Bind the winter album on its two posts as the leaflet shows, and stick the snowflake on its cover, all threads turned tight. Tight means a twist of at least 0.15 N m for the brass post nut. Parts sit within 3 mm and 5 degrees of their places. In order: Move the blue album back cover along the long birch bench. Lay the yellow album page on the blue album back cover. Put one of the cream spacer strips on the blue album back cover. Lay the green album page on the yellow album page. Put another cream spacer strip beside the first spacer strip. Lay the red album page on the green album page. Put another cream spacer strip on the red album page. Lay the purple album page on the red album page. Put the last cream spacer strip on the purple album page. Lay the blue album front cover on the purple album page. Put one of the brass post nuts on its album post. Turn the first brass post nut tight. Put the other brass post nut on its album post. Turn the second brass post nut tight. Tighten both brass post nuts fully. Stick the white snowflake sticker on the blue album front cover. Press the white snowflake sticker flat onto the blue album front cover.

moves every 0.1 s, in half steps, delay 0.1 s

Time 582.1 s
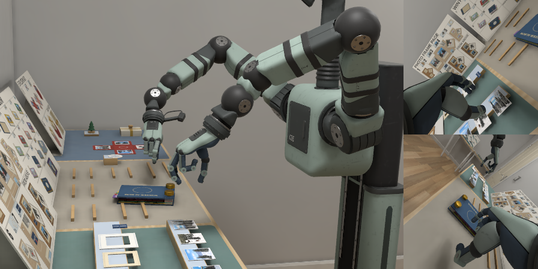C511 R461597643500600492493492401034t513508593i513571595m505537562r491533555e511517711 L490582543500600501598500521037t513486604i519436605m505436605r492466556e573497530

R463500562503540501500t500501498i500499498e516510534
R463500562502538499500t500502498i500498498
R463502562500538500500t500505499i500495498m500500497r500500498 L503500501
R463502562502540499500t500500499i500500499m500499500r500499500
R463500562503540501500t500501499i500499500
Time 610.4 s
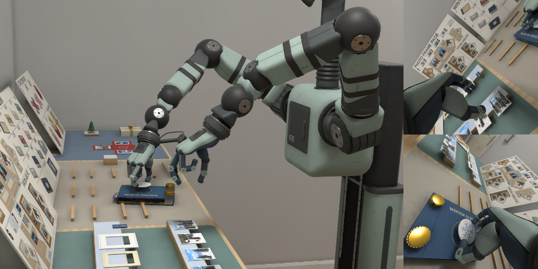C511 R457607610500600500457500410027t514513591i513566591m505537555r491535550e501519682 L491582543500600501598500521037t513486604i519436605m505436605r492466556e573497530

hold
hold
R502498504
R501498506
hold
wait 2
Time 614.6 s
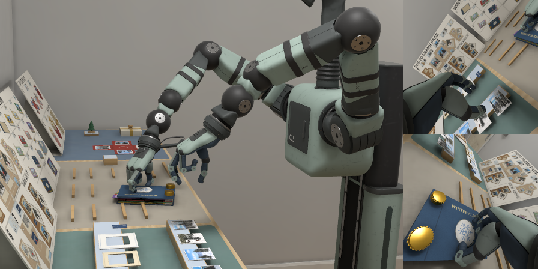C511 R456610610500600500452500412032t513509592i513570592m505537559r491534552e500520680 L491582543500600501598500521037t513486604i519436605m505436605r492466556e573497530

Rm500500501
hold
Rm500500501r500500501
hold
R504500500
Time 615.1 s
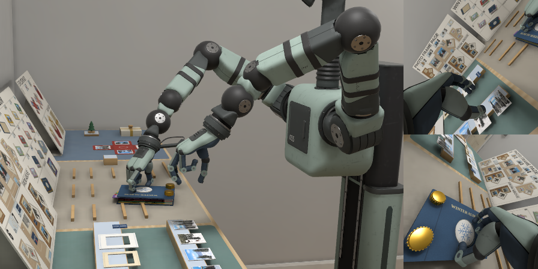C511 R456610611500600500452500412032t513509592i513570592m505537560r491534554e500520680 L491582543500600501598500521037t513486604i519436605m505436605r492466556e573497530

R506500499t500502499i500499499m500500502r500500502
Rt500501500i500499500
Rt500501500i500499500m500500501r501500500
R503498501t500501500i500499500m500500499r500500498
Rt500501499m500500498
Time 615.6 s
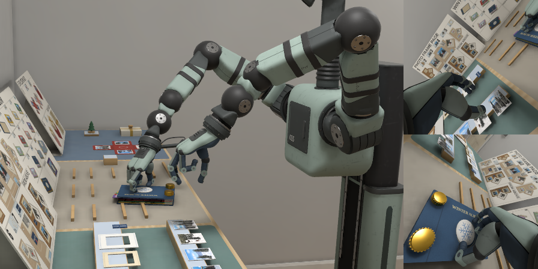C511 R457610610500600500452500412030t513510591i513569592m505537562r492534555e500520680 L491582543500600501598500521037t513486604i519436605m505436605r492466556e573497530

Ri500499499m500500498
Rt500503499i500497499r500500499
Rt500502500i500499500m500500502r500500502
Rt500502500i500499500m500500501r500500501
Rt501500500m500500502r500500502
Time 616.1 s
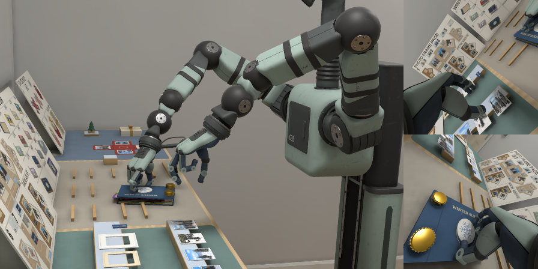C511 R457610610500600500452500412027t513512591i513566591m505537561r492534554e500520680 L491582543500600501598500521037t513486604i519436605m505436605r492466556e573497530

hold
Rt500499500
hold
hold
hold
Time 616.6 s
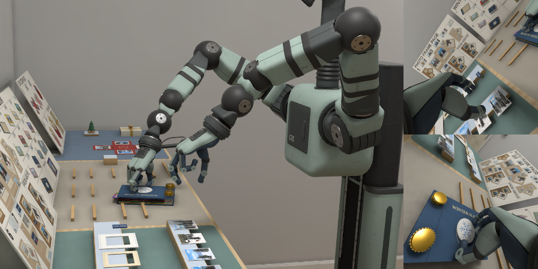C511 R457610610500600500452500412027t513512591i513566591m505537562r492534555e500520680 L491582543500600501598500521037t513486604i519436605m505436605r492466556e573497530

R502498504500504500500
R501498506500508500500
R500498509500510500500
R499500507500508500500
R500500504500506500500
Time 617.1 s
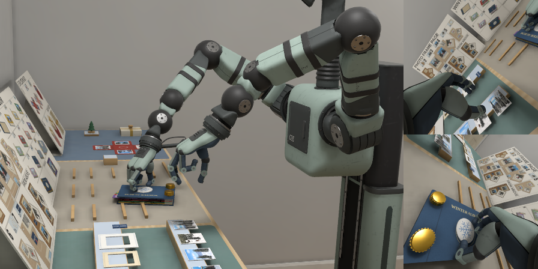C511 R457610611500600500447500415027t513512591i513566591m505537562r492534555e500520681 L491582543500600501598500521037t513486604i519436605m505436605r492466556e573497530

hold
hold
hold
hold
R504498500
R506500499t500502500i500499501
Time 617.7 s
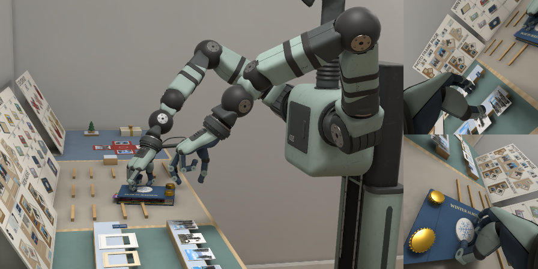C511 R457610612500600500446500416027t513512591i513566591m505537562r492534555e500519681 L491582543500600501598500521037t513486604i519436605m505436605r492466556e573497530

Ri500498500
Rt500503500i500497500m500500498r500500498
Rm500500497
R503498501t500503499r500500497
Ri500498499m500500497
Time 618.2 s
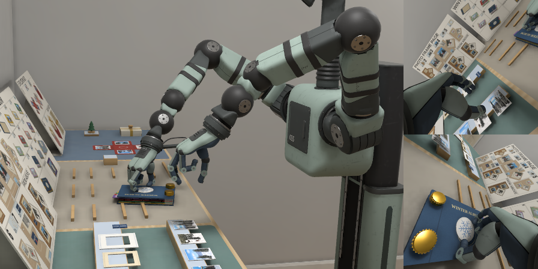C511 R457610611500600500446500416025t513514591i513565591m505537560r492534554e500519681 L491582543500600501598500521037t513486604i519436605m505436605r492466556e573497530

Ri500498499r500500498
Rm500500498r500501498
hold
R501498502500502500500
R496498500500514500500
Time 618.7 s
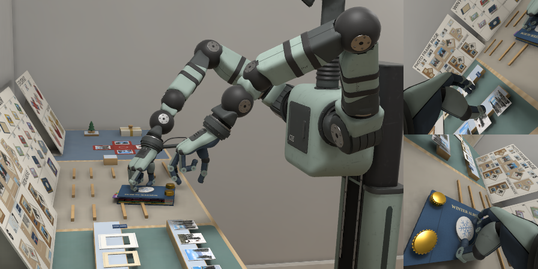C511 R457610611500600500445501416024t513515590i513565591m505537557r492535551e500519681 L491582543500600501598500521037t513486604i519436605m505436605r492466556e573497530

R492498497498526501500
R491498495498532501500
R492498497500530500500
R495498498500520500500
hold
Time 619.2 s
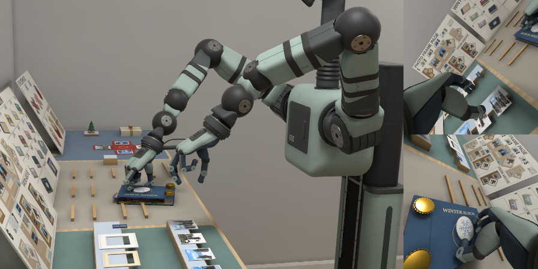C511 R455610610500600500428500431024t513515590i513565591m505537557r492535551e501519677 L491582543500600501598500521037t513486604i519436605m505436605r492466556e573497530

hold
hold
R504500505i501497500
R506498508500498500500
R505498511
R505498511500498500500
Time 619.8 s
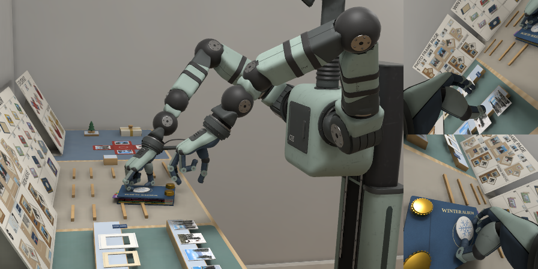C511 R455610611500600500428500431024t513515590i514565592m505537557r492535551e501518678 L491582543500600501598500521037t513486604i519436605m505436605r492466556e573497530

R505498511i500497499
R504498509t501501500
Ri500498499m500500501r500500501
hold
Rt500501500
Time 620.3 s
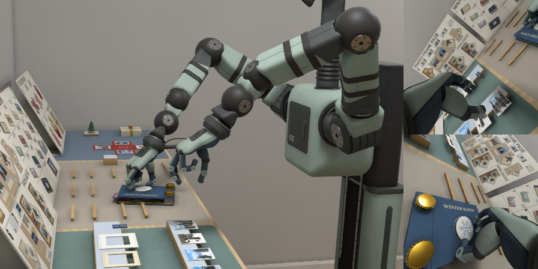C511 R456610613500600500428500430024t514514590i514565591m505537557r492535551e501518679 L491582543500600501598500521037t513486604i519436605m505436605r492466556e573497530

Rm500500501
hold
Lt513493501i501491500m500496501r500500501
Lt533477495i502474497m500480503r500501513
Lt543460482i503454484m500460497r497479540
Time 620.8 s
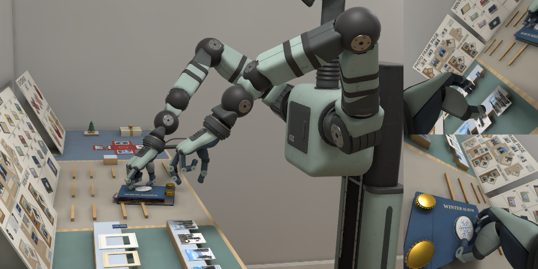C511 R456610613500600500428500430024t513514591i514565591m505537558r492535551e501518679 L491582543500600501598500521038t520483605i520431606m505433606r492467556e573497530

Lt531447467i502458480m499448484r494435539
Lt502446462i501473482r494417515
Li500488489m499479487r497436490
Lt491484488
Lt495497499i500501502m499503503r500492493
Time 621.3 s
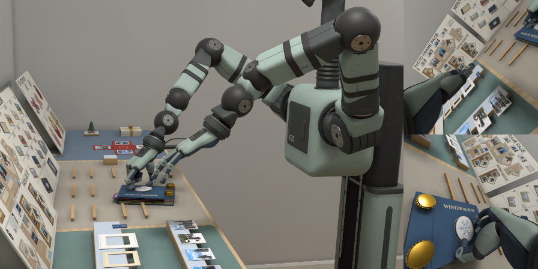C511 R456610613500600500428500430024t513514591i514565591m505537558r492535551e501518679 L491582543500600501598500521024t552416564i522383584m504377591r486386590e573497530

Lt496506508i501509509m500543517r501517510
Lt490512513i502520516m500582498r504564510
Lt483516513m501579463r506584478
Lt482513508i501516509m501547451r505561450
Lt488508503m501512467
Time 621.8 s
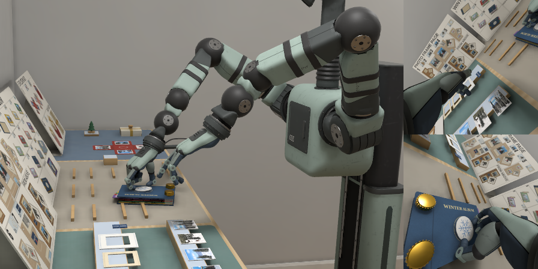C511 R456610613500600500428500430024t513514591i514565591m505537558r492535551e501518679 L491582543500600501598500521000t536428578i524400599m505463578r490460585e573497530

Lt494502499i500506502
Lt499502501m500500494
Lt500502501m500499496r500500498
L500502509499504503500t500502501m500499497
L497504517500510504500
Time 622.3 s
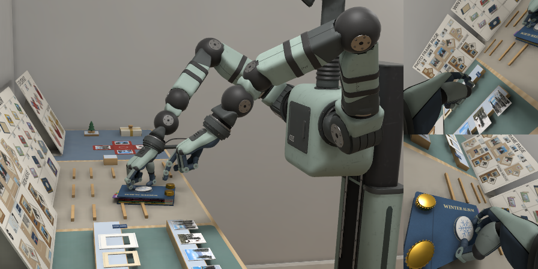C511 R456610613500600500428500430024t513514591i514565591m505537558r492535551e501518679 L490582544499600500598500521000t528434580i524408602m505466554r492468550e573497530

L495510527498518505500
L492514535497524508500
L490516545499528512500
L487518548502532513500
L487518551502534513500
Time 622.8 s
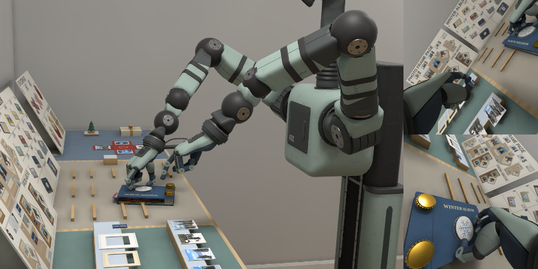C511 R456610613500600500428500430024t513514591i514565591m505537558r492535551e501518679 L487587553492600501600508498000t527434579i524408602m505466554r492468549e570500527

L487518548501532511500
L487520548502532513500
L487520548502534513500
L487520548502534513500
L487518548503532512500
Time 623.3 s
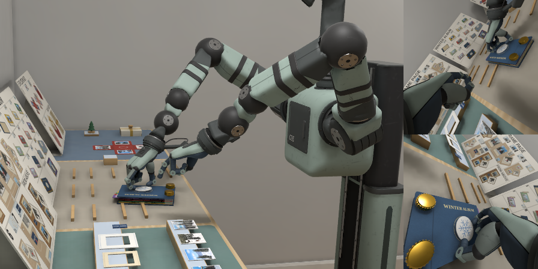C511 R456610613500600500428500430024t513514591i514565591m505537558r492535551e501518679 L484591565483598505594517471000t527434579i524408602m505466554r492468549e563507523

L487518548505532511500
L487520548505534511500
L486520549506534513500
L487520546507532510500
L487520546507532510500
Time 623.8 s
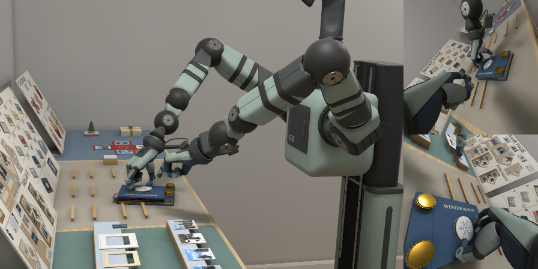C511 R456610613500600500428500430024t513514591i514565591m505537558r492535551e501518679 L479597578476596516579528446000t527434579i524408602m505466554r492468549e554516521

L487520546507530510500
L481524544505522506500
L477526540504514503500
R502500504500498500500 L473530537
L472530533
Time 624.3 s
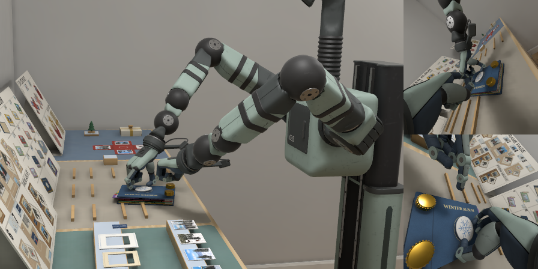C511 R456610613500600500428500430024t513514591i514565591m505537558r492535551e501518679 L474604589476594525565535433000t527434579i524408602m505466554r492468549e542523525

R503498501 L473526531
L475520527501500502500e467528520
L480514523e473524517
L483510519e480516514
L491504513
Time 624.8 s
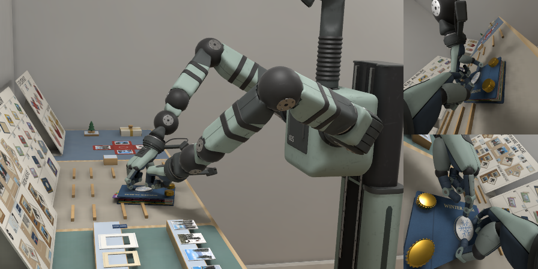C511 R456610613500600500429500430024t513514591i514565591m505537558r492535551e501518679 L467609596475593525565535433000t527434579i524408602m505466554r492468549e535529531

hold
hold
hold
R501500502 L498500505
R500500500 L496504511
L498508510
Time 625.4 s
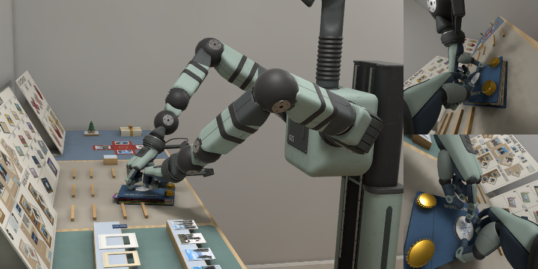C511 R456610613500600500429500430024t513514591i514565591m505537558r492535551e501518679 L466610598475593525565536433000t527434579i524408602m505466554r492468549e533529532

L501508506
L503506501
Rt499502500i500498500 L502504499
hold
hold
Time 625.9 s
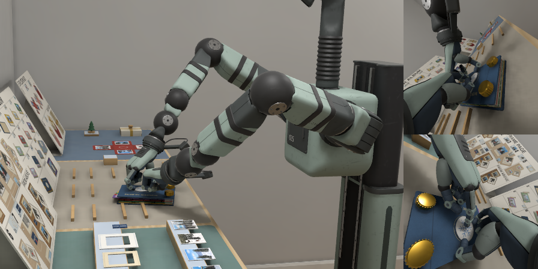C511 R456610613500600500429500430024t513514591i513565591m505537558r492535551e501518679 L465612599475593525565536433000t527434579i524408602m505466554r492468549e533531532

hold
Rt499501500i500499500 L503500501
Rr500499501
Rt500501500m500500501 L503502501
L503504501
Rm500500501r500500501 L502504499
Rm500500501 L502502499
Rr500500501 Li500501501
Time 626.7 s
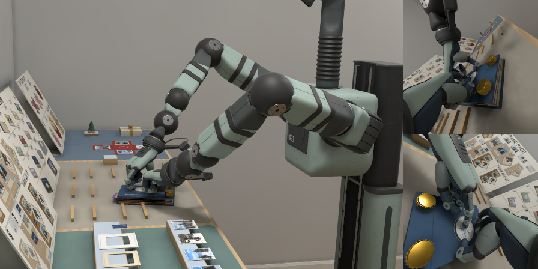C511 R456610613500600500429500430024t513514591i513565591m505537559r492534553e501518679 L466613599475593525565536433000t527434579i524408601m505466554r492468549e532531532

Rt500500499m500500501r500500501
L503500501i500501501
hold
Rt500502500i500498500
Rm500500499r500500499 Li499500500
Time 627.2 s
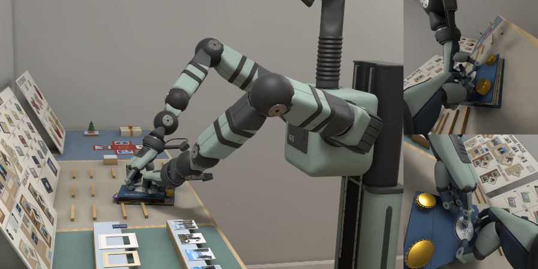C511 R456610613500600500429500430024t513514590i513565591m505537560r492534554e501518679 L466613599475593525565536433000t527434579i524407602m505466554r492468549e532531532

Rt501503500i500497499m500500498r500500498 L502500499i500501500
L502500499i500499500
Rt500501500i500499500m500500499r500500499 L502502499i500501500
Rt500499500i500501501m500500502r500500502 Li499500500
Rt500498500i500502501m500500502r500500502 Li500501500
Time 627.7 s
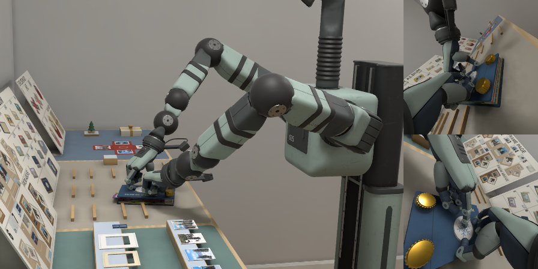C511 R456610613500600500429500430022t513516591i513563591m505537559r492534552e501518679 L466614598475593526565536433000t527434579i524407602m505466554r492468549e532532532

Rt499498500i500503500 L503500501
Rt498496500i499504500 L503500501
Ri499504499m500500501r500500501 L503502501
Rt500497500
Rt502499500i500500499m500500501r500500501
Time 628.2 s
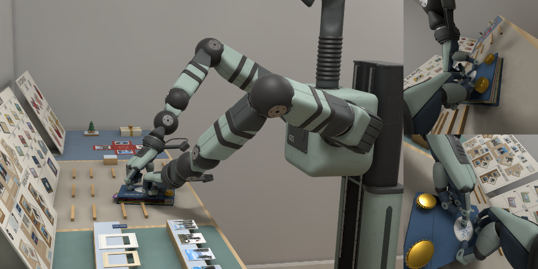C511 R456610613500600500429500430028t511511591i513568591m505537561r492534554e501518679 L466614598475593525565536433000t527434579i524407602m505466554r492468549e532532532

Rt502497501i500503502m500500501
Rt501493505i500506506 L503502501
Rt500493506i500507507 Li500502501
Ri500507506 L502502499499500498500
Rt500496503i500506504 L500502500i500503501
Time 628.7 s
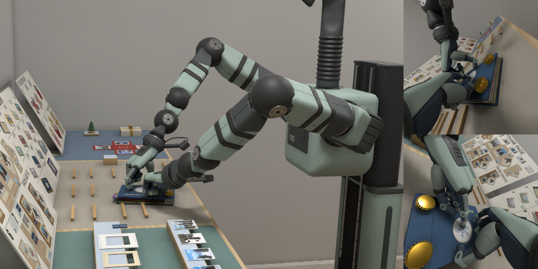C511 R456609613500600499429499430037t513505596i513573597m505537562r492534555e501517679 L466614598475593526565536433000t527434579i524406602m505466554r492468549e532532532

Rt500496502i500505502
R502506504t500498502i500501501 L500502500i500501500
R504502505t500500501i500499500
R504496505i500498499
R504492503i500498499 L501502502i500501501
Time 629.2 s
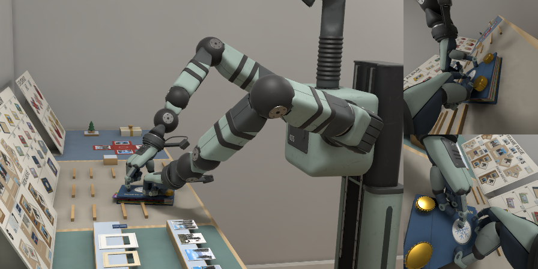C511 R456609613500600500429500430042t513502598i513577599m505537562r492534555e502517679 L466615598475593526565536433000t527434579i525407601m505466554r492468549e532532532

R501490502
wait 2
L503502501i499503501
hold
R503492501 L501498497i499504501
R503484501 L501492493i500504501
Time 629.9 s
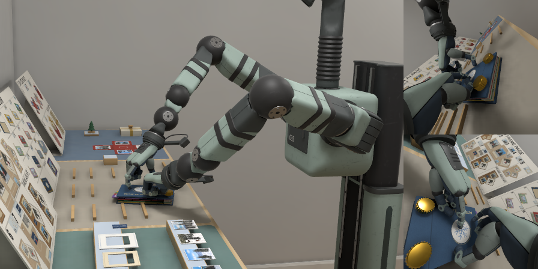C511 R456607613500600500429500430041t513503598i513576598m505537562r492534555e502516680 L466615598475593526565536433000t527434579i524405601m505466554r492468549e532532532

R507480497 L502490481i500504501
R512482492 L504492467i500504501
R512488492 L505500464i500503501
R506494495 L503508474i500499500
L501510488
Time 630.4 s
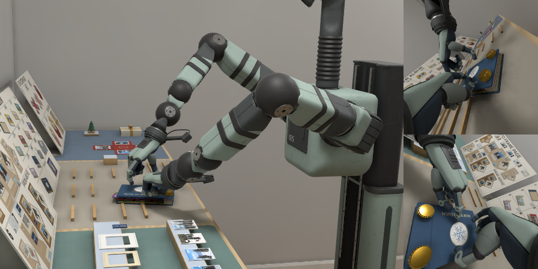C511 R458604612500600500429500430041t513503598i513576598m505537562r492534555e504514679 L467614592475594525565535433000t527434579i524410602m505466554r492468549e535532528

hold
hold
hold
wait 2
L500504500i498502501
hold
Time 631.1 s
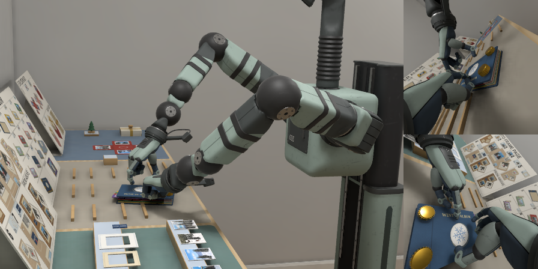C511 R458604611500600500429500430041t513503598i513576598m505537562r492534555e504514679 L467615591475593526565536433000t527434579i525406601m505466554r492468549e535532528

Li498503502
hold
Li498504502
Li498502501
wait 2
Li499503501
Rt500499501i500502502
Rt501494504i500507505
Rt501490506i500510506 Li499504501
Rt502489504
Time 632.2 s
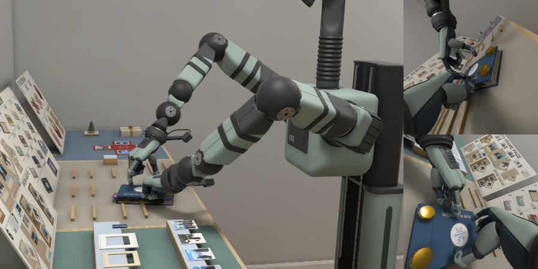C511 R458604612500600500429500430051t513497602i512584603m505537562r492534555e504514679 L467615591475593526565536433000t527434579i524406601m505466554r492468549e535533528

Rt500493501i500505501 Li499505501
Rt499497499 Li499506502
hold
hold
Li498506502
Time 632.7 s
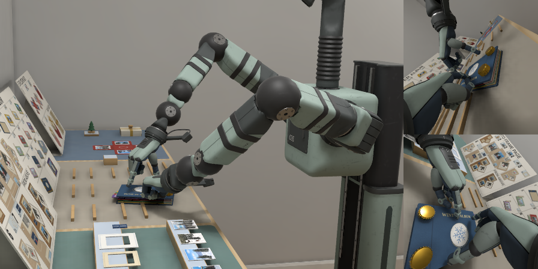C511 R458604612500600500429500430059t513490603i512587604m505537562r492534555e504514679 L466615591475593526565536433000t527434579i524407601m505466554r492468549e535533528

Rt499508502i500497501 Li498507502
Rt499511502i500494501
Rt500513501i500491501
Rt500512500i500490500 Li499507502
Rt500510500i500490500 L504504498
Rt500509500i500490500 Li499508503
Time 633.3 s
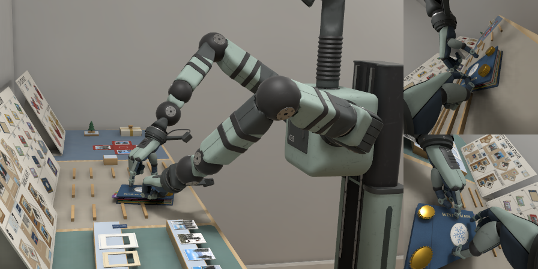C511 R458604612500600500429500430038t513505605i512575606m505537562r492534555e504514679 L466615591475593526565536433000t527434579i524408601m505466554r492468549e535532528

Rt500510500i500490500
Rt500510500i500490500 L502504499
Rt500500499i500499500 Li499507503
Rt500504499i500495499m500500499r500500499
Rt500500499m500500501r500500501
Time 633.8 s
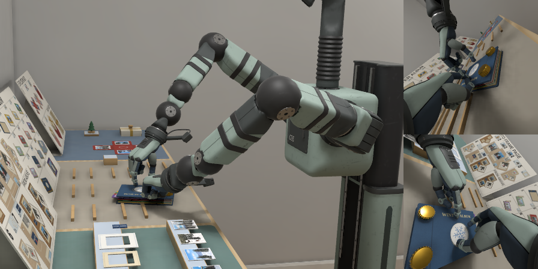C511 R458604612500600500429500430022t512515604i513564606m505537562r492534555e504514679 L466614591475593526565536433000t527434579i524408602m505466554r492468549e535532528

Rt500503501i500495500 L502504499i499506502
Rt500500501i500498500m500500501r500500501
Rt500504500i500496500m500500498r500500498
Rt500502500i500499500m500501500r500499500 Li499505501
Rm500500501
Ri500501500m500500501r500500501
Li499506502
hold
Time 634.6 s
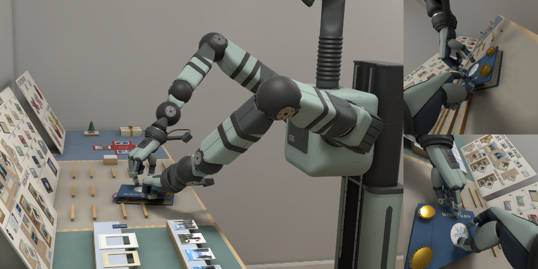C511 R458604612500600500429500430016t513519605i513559605m505536562r492534556e504514679 L466614591475593526565536433000t527434579i524408602m505466554r492468549e535532528

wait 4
R502500499
hold
hold
hold
R501504502499500503500
R501508502
R501512502499500503500
R501512502499500503500
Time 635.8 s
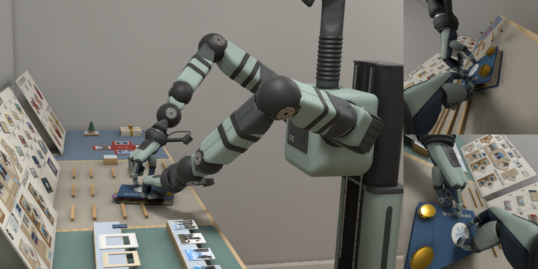C511 R457605612499600499429499430016t513519605i513559605m505536562r492534556e503515679 L466614591475593526565536433000t527434579i524408602m505466554r492468549e535532528

hold
hold
R502500499
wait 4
Rt500501500
hold
R501502502
Rt500501499
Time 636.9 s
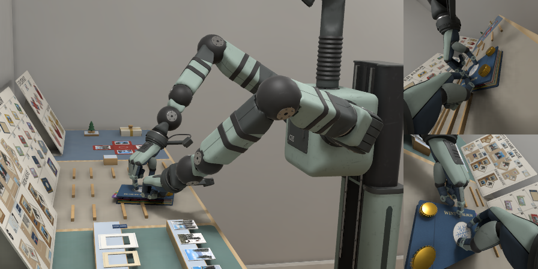C511 R457607612498600499429498430016t513519604i513559605m505536562r492534556e503515679 L466614591475593526565536433000t527434579i524408602m505466554r492468549e535532528

Li498505502
hold
hold
Rt500501500 Li499506502
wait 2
R500500500498504501500
R500500500498508501500t500501501
R500500500500510500500
R500502500500510500500
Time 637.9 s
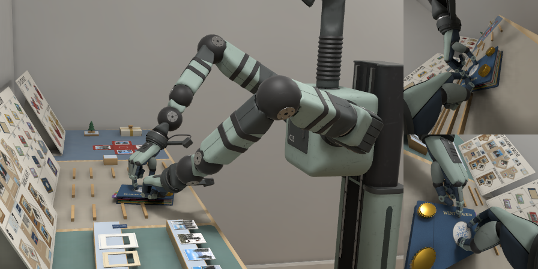C511 R457607612498600499426498433016t512520605i513559605m505536562r492534556e503515678 L466614591475593526565536433000t527434579i524408602m505466554r492468549e535532528

R500502500500510500500
R500500500500512500500
Li500505502
R500500500500504500500
hold
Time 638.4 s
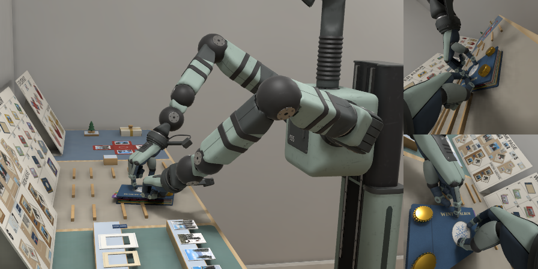C511 R457607612499600499421498439016t512519605i513559605m505536562r492534556e503515677 L466614591475593526565536433000t527434579i524407602m505466554r492468549e535532528

Rt501501499
R502500499499500503500
hold
Rt501500500
L503504501
